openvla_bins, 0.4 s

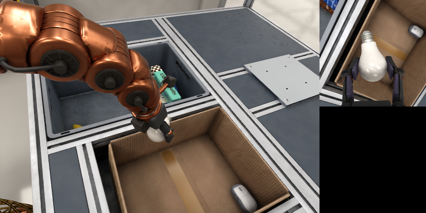R -4 70 569, 20 53 83, 82 37 -43, 58. Camera 778, 9 -65 -75

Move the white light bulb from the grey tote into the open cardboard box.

158 189 148 127 141 142 146
